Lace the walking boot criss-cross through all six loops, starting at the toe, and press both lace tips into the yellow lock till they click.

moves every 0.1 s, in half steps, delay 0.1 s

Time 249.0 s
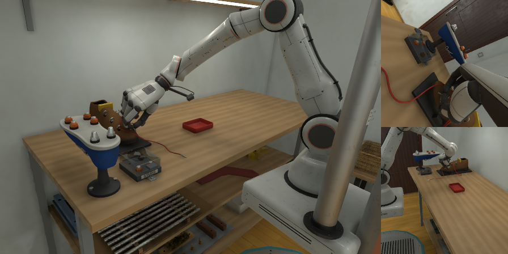C522 R450598479457590510448484416000t525556654i527578656m509563592r486560582l469559574e565492450

Ri500498500
R506494497t499500500i500499500m500500501l501500501
R506496497m500499503r500500502l501499502
Rt500501500r500499503l501499503
Rm500499503
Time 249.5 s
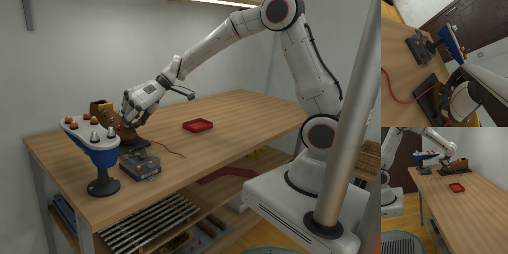C522 R451598478457589510448484416000t524555654i527578656m509563594r486559583l470558575e566492449

hold
Rr500500501
hold
Rm500500501
R504496499l500499501
R506498497
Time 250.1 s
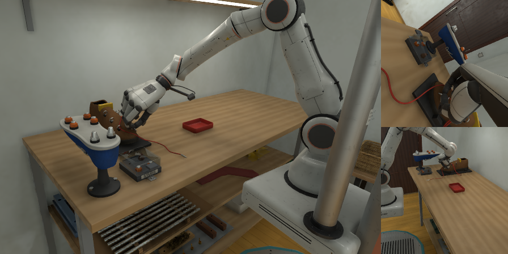C522 R451598478457589510448484416000t525556654i527578656m509562596r486559586l470557577e566492449

R507498496
R507500496
R510498496
R512500495
R512500495
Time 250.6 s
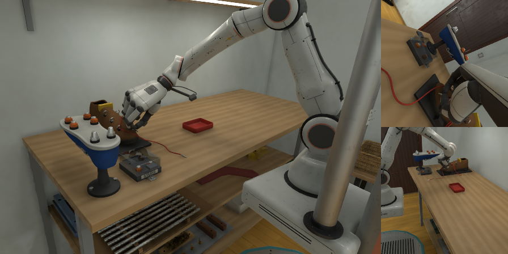C522 R452598477456589510448484416000t525556654i527578656m509562596r486559586l469557578e567491448

R509500495
R510500496
R510500496
hold
R504498499t501501499
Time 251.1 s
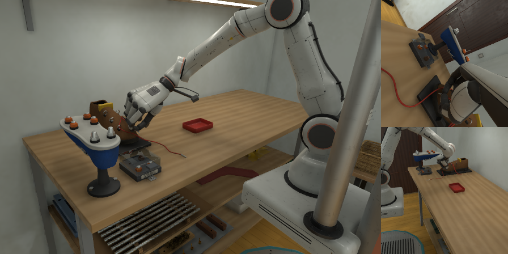C522 R454599476456589510448484416000t525556654i527578656m509562596r486559586l469557578e568490448

hold
hold
R504498499
R506498497t500501500
R510500496
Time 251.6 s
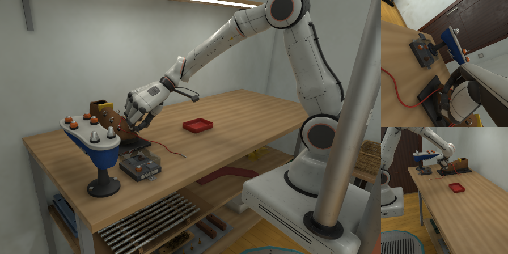C522 R455599476457589510448484416000t525556654i527578656m509562596r486559586l469557578e568490448

R512500495
R512500495
R513500494
R514502495
R514500495
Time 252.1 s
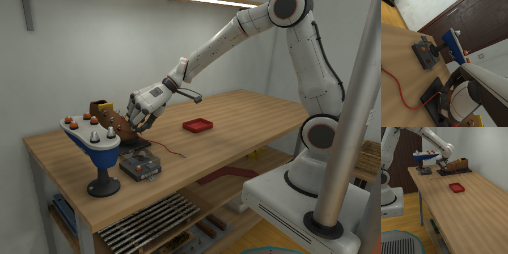C522 R457600474457589510448484416000t525556654i527578656m509562596r486559586l469557578e570489447

R514496495500498497500
R517494492498498491500
R519490491494498484500
R520486490492498480500
R520482490491496476500
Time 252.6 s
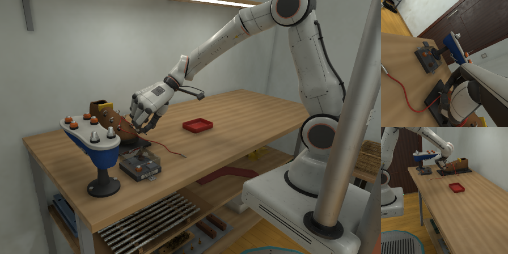C522 R462598472465594507448487416000t525556654i527578656m509562596r486559586l469557578e571489446

R523480490490496471500
R526476490490496471500
R527474491491496473500
R531470493493496474500t501502499i500498500m500501499r500500499l501501499
R534466493494496473500
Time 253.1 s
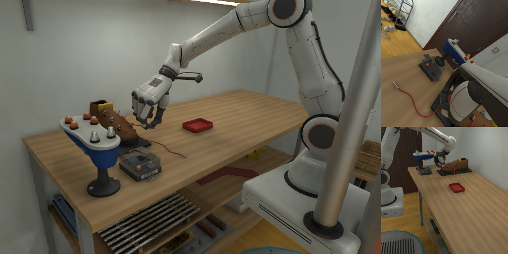C522 R470592469489599498448493415000t525556654i527578656m509562596r486559586l469557578e569490447

R536464495493496474500t501503499i500497499m500501498r500501498l501501498
R534466496493496474500m500500497r500501497l500501498
R534466496493494474500m500500497l500501498
R533464495493494474500
R534464496494496476500r500501499
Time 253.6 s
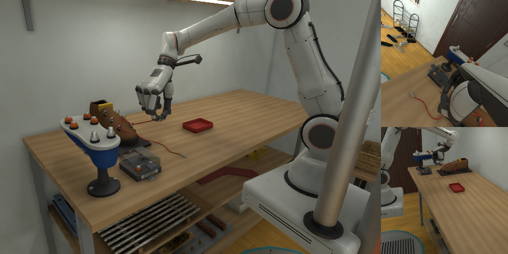C522 R480583468512599493451500413000t526556654i526578657m509563592r486560583l469559575e567491447

R534464499493496477500
R534462499491496481500
R531462502491496481500
R531462502492496483500
R528466501492496485500
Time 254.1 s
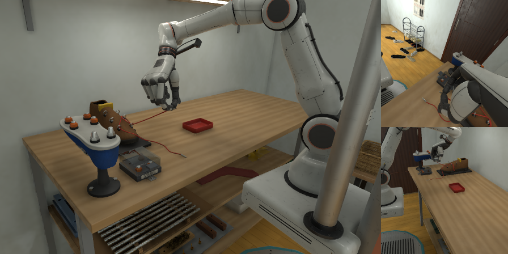C522 R490573468528595487454502411000t526556654i526578657m509563592r486560582l469559575e566492449

R521474500493498490500
R514484501495498491500
R508492500
Rt500503499
Rt499502499i500498499m500500501r500499501l501499501
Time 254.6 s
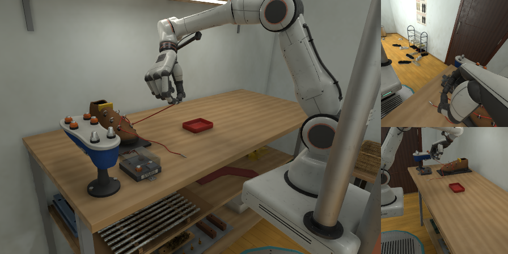C522 R493569468534593484455501410000t526556654i526578657m509563592r486560582l469559575e565492450

Rm500500502r500499502l501499502
Rm500500503
Rm500500503r499500502
R504494499
R510490499
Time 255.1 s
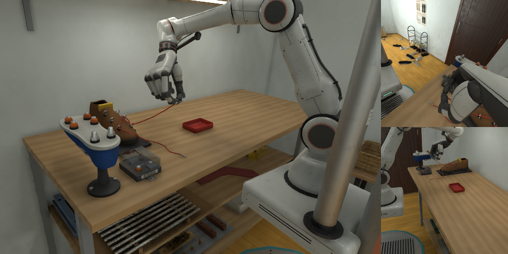C522 R493569468534593484456501410000t525556654i526578657m509562595r486559585l470558577e565493450

R517484501
R524476503500502500500
R530468503m500500501r500499501l501499501
R532462503
R534462502
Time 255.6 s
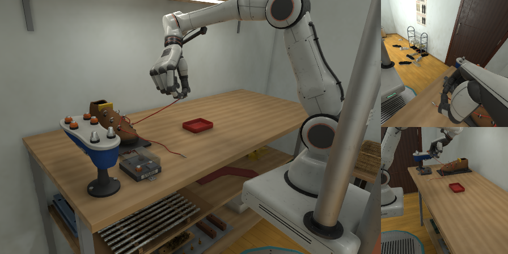C522 R499562469534593484455501411000t525556654i526578657m509562596r486558586l470557578e570490448

R534462502
R532464503t501502499i501497499r500501499l500501500
R532466503500502497500m500500499l500501499
R528470501t501503499i501496498m500500498r500501498l500501498
R521478502m500501497r500501497
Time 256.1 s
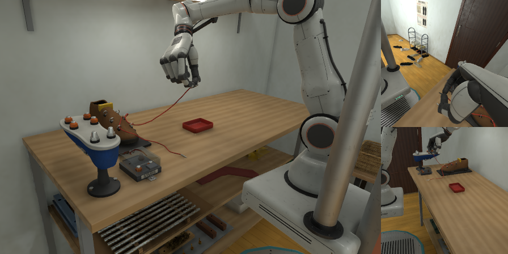C522 R507553469534593484454502411000t525556654i527578657m509562595r486559585l469558577e576486445

R513486502m500501497l501501498
R507494499
Rt500502499i500498499m500499500
Rm500499502r500499501l500499501
Rm500499503r500499502l500499502
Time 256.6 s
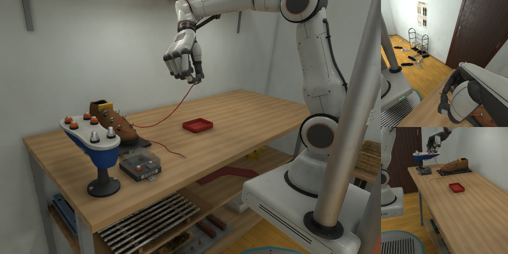C522 R509551469534593484454502411000t525556655i526578657m509562593r486560583l469558575e577486444

Rr500499502
hold
hold
hold
hold
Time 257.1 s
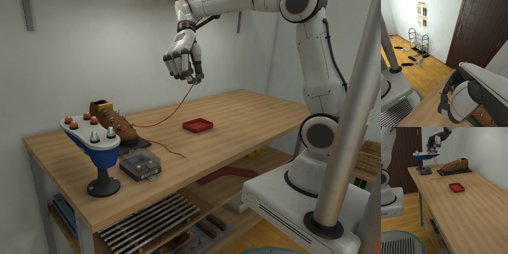C522 R509551469535592484454502411000t525556655i526578657m509562595r486559585l469557577e577486445

hold
hold
R503498500
hold
hold
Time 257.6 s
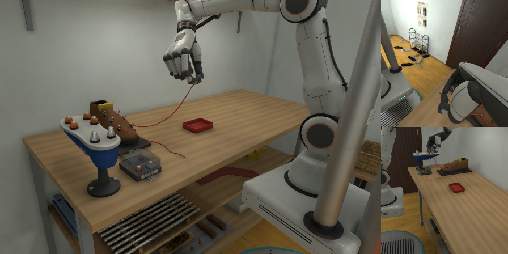C522 R509551470535592484454502411000t525556655i526578657m509562595r486559585l469557577e577486445

R501510501500502503500
R503526506503502506500
R505546509504504507500
R505560509507506510500
R505572512508508512500t500503499m500500501l501500501
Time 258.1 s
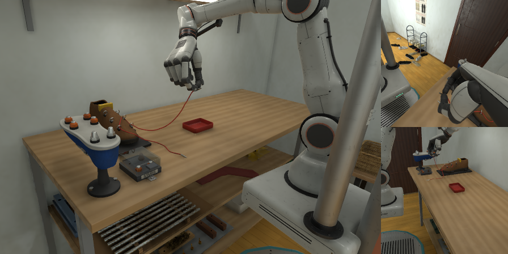C522 R508561471530594485451502413000t525556655i526578657m509562595r486559585l469557577e578486444

R505578514508510515500i500497498l501500500
R503582516509510516500t500504498m500501499r500501499l501500499
R504580513509508516500t501504498i501496498m500501497r500501498
R502572511509508516500r500501497l500501498
R502568511511508515500m500500498
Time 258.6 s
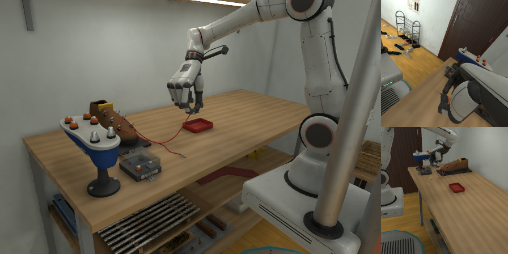C522 R508583475518598490444502417000t525556655i526577657m509563593r486560583l470558576e581485444

R500564508511508515500
R497560506511508515500
R497556506511508515500
R497554506511508515500
R497552503509508513500
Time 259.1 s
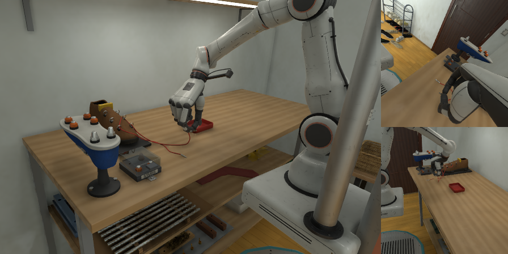C522 R506600477506600497438502422000t525556655i527577657m509563592r486560582l469558575e582485444

R500550500507506510500
R504544499507504507500
R507538496
R510526491
R515518489i500497499
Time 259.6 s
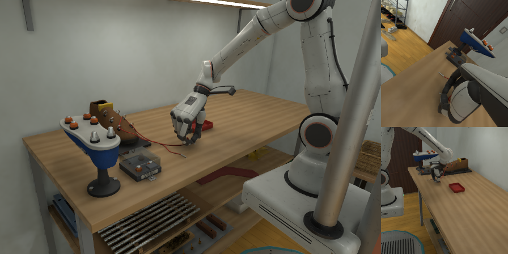C522 R507612477502600501435502424000t525556655i527577657m509563592r486560582l469558575e581485445

R518510487t500503498
R521506484i500498499m500500502r500500501l501499501
R519502485m500500503r500499502l501499502
R516502488r500499503
R512502492m500500502l500500502
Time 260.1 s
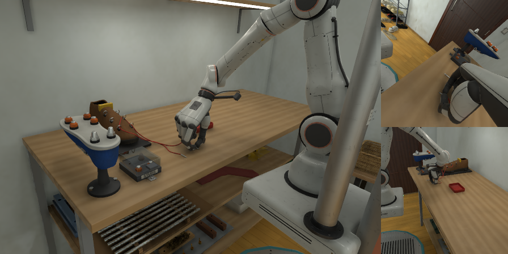C522 R511614473501600501435502424000t525556654i526578657m509563595r486559584l470557576e584484442

R507502496
R503502497
Rl501500500
Ri501497499r499500499
Rt501503499m500500499l501500499
